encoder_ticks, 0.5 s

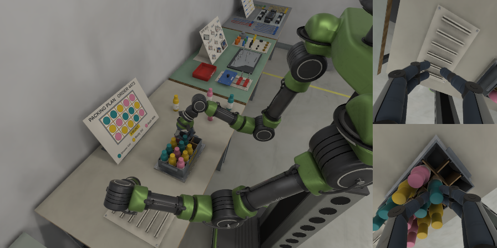R joints -1 2 112 19 -81 149, 515 -182 122, -2 -3 -100, -83 -56 3, 15, tips 0 -16 144, 12 16 147, -12 16 146. L joints 10 31 79 43 -109 98, 639 243 170, 0 0 -100, 6 -100 0, 19, tips 0 19 145, 12 -17 147, -12 -18 147. Torso joints 694. Base. Camera 411 588 1018, 9 -70 -71, -98 -17 4
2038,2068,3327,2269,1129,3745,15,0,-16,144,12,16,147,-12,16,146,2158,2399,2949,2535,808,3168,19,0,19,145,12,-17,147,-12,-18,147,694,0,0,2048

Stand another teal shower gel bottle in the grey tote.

2039,2067,3325,2270,1134,3743,19,0,-18,145,12,19,147,-12,18,146,2158,2400,2948,2535,808,3167,19,0,19,145,12,-17,147,-12,-17,147,694,0,0,2048
